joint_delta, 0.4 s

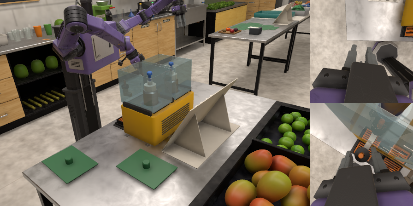R joints 133 28 55 133 -87 -56 96, 417 -27 228, 44 22 -87, 45 -89 0, 49. L joints 132 79 79 97 -31 -128 42, 474 429 427, 27 -12 -96, -40 -92 0, 26. Torso joints 736. Base. Camera 1039 -1212 718, -39 80 -45, 91 42 -4

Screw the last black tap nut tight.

R538406498476559443720465 L499501500499499500498500 B500500500
